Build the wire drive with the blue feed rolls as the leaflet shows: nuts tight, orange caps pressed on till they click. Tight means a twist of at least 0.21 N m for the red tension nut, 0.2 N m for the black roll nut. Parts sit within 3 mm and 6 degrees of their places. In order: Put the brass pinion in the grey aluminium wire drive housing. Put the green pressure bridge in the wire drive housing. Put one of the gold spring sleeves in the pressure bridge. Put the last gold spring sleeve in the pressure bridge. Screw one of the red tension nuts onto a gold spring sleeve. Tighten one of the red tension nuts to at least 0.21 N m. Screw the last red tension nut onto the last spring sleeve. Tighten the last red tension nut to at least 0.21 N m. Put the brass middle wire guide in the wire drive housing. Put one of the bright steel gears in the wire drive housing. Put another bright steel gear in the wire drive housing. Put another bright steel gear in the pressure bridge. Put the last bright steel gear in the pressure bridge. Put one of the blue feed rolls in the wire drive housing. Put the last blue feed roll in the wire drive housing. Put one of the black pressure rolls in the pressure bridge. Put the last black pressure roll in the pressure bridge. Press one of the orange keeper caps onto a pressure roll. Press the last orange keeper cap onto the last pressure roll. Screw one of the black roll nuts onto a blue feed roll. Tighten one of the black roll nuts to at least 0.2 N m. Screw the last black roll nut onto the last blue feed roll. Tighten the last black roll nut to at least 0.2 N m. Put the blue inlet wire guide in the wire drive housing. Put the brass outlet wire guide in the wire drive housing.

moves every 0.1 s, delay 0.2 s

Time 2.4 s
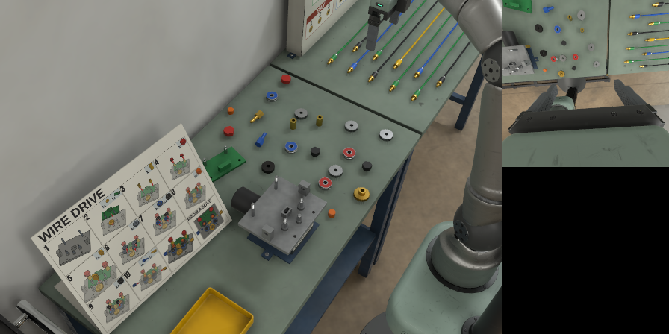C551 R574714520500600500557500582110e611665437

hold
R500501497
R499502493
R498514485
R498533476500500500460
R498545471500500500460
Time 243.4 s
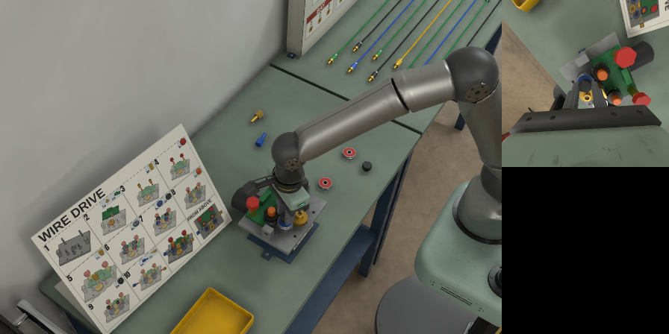C551 R516777433500600500463500593023e595674440

R500500500500558500500
R500500500500558500500
R500500500500558500500
R500500500500558500500e502502484
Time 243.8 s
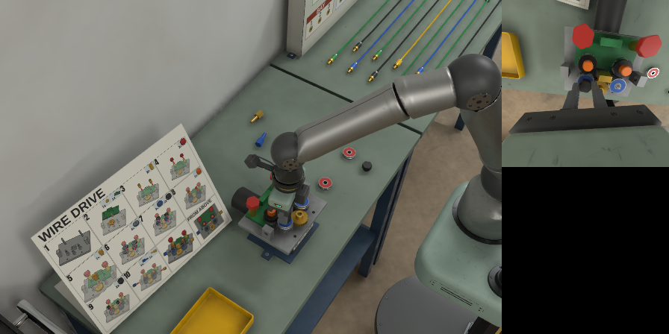C551 R516777433500600500549500587023e595674436

R500500500500558500500
R500500500501559500500
R500500500500558500500
R500500500500558500500
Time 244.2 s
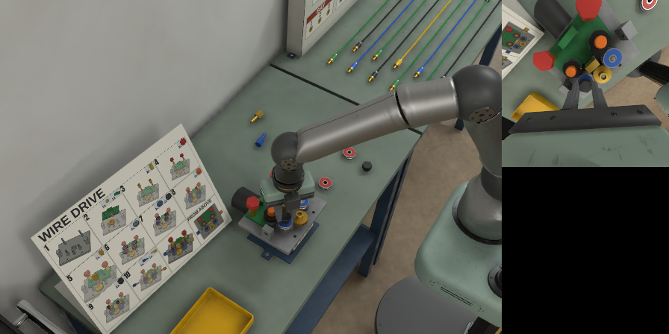C551 R516777433500600500599500516023e596675430

R500500500500558500500
R500500500500559500500
R500500500500559500500
R500500500500558500500e500507480
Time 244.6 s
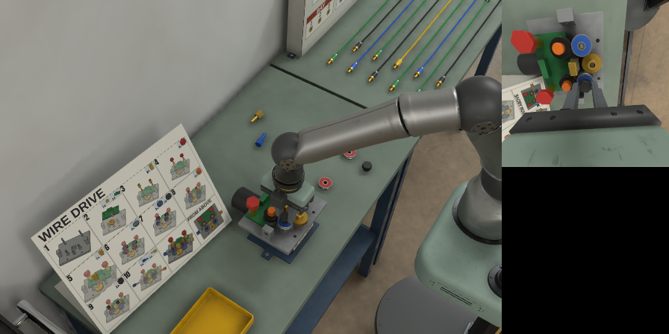C551 R516777433500600500574500432023e596676424

R500500500500549500500
R500500500500526500500
hold
hold
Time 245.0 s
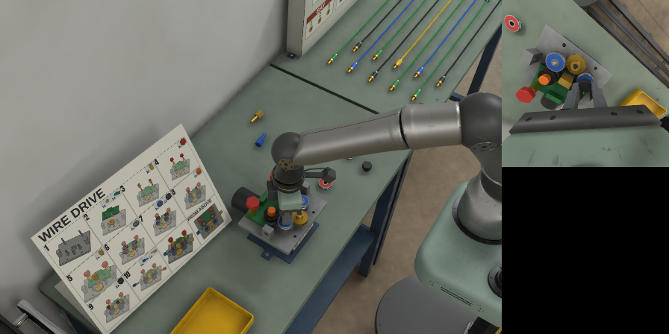C551 R516777433500600500505500400023e596679416

R500500500500500500500
hold
R500500500500500500510
R500500500500500500509
hold
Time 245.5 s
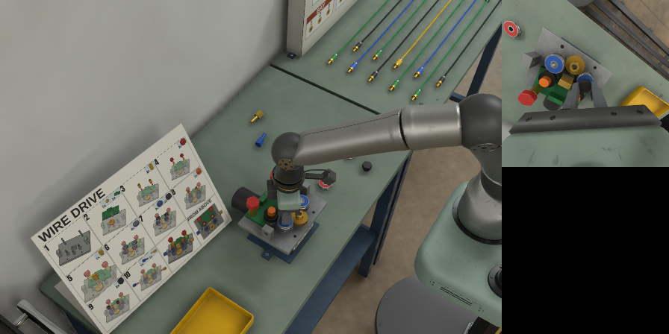C551 R516777433500600500503500400028e596679416

hold
R500500500500491500500
R500500500500468500500
R500500500500449500500
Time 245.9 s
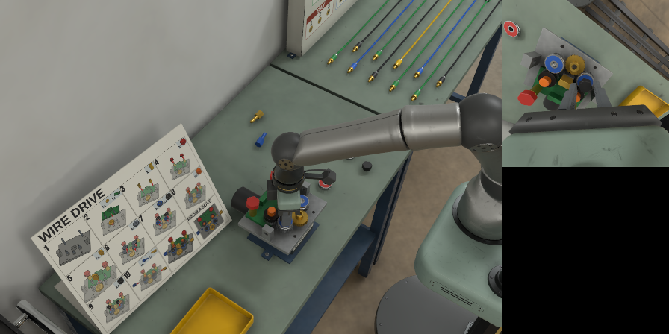C551 R516777433500600500505500400032e596679416

R500499500500442500500
R500499500500442500500
R500500500500442500500
R500500500500442500500
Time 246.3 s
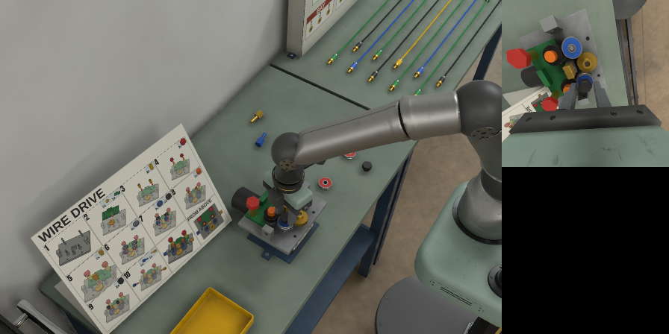C551 R516777433500600500573500432032e596677422

R500500500500442500500
R500500500500442500500
R500500500500441500500
R500500500500442500500
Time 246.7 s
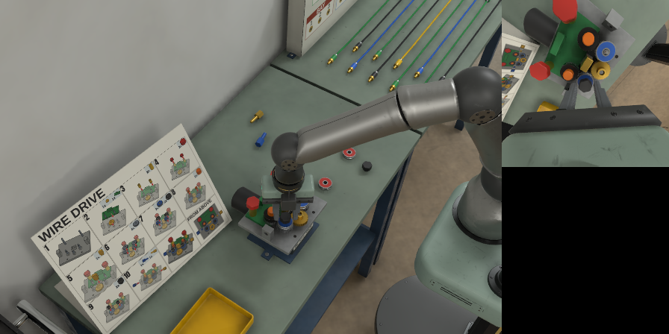C551 R516777433500600500599500514032e596675429

R500500500500442500500e499499509
R500500500500441500500
R500500500500442500500
R500500501500442500500
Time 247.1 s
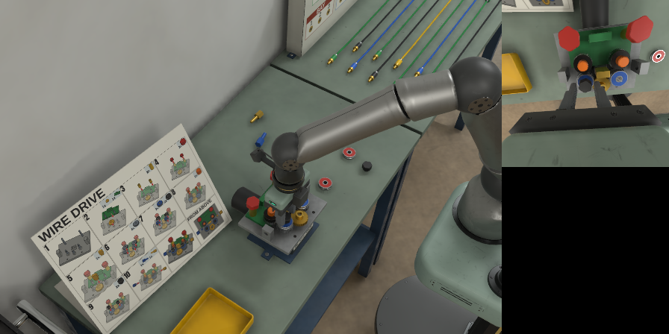C551 R516777433500600500551500586032e596674434

R500500500500442500500
R500500500500442500500
R500500500500442500500
R500500500501441500500
